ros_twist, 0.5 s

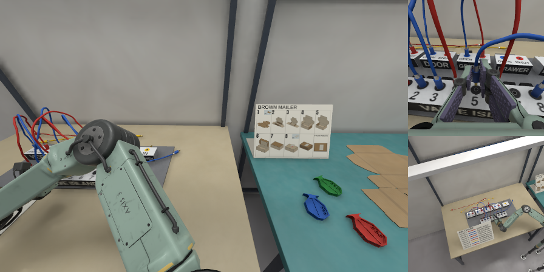R 622 556 106, 96 10 -25, 11 -99 0, 13. Base. Camera 244 3 516, 82 2 -57, 3 -100 0

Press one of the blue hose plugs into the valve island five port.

twist: {linear: {x: -0.001, y: -0.001, z: -0.023}, angular: {x: 0.00, y: -0.04, z: 0.00}}
gripper: {position: 0.000}
cmd_vel: {linear: {x: 0.000, y: 0.000}, angular: {z: 0.000}}
